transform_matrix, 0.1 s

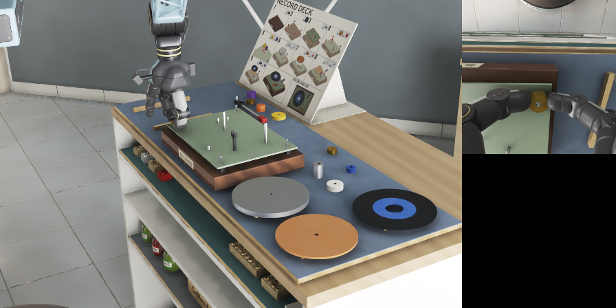R 509 69 75, 0 0 -100, -21 98 0, 18, tips 0 -22 157, 30 103 172, 0 19 159, -30 104 172. Base. Camera 290 -1661 795, 19 89 -42, 97 -22 -4
matrix: -0.977 -0.211 -0.004 0.509 -0.211 0.977 0.004 0.069 0.003 0.005 -1.000 0.075; gripper: 0.018; thumb: 0.000 -0.022 0.157; index: 0.030 0.103 0.172; middle: 0.000 0.019 0.159; ring: -0.030 0.104 0.172
base: 0.000 0.000 0.000

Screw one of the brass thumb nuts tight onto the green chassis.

matrix: -0.987 0.162 0.000 0.511 0.162 0.987 -0.003 0.068 0.000 -0.003 -1.000 0.075; gripper: 0.004; thumb: 0.000 -0.019 0.156; index: 0.030 0.102 0.173; middle: 0.000 0.013 0.157; ring: -0.030 0.102 0.173
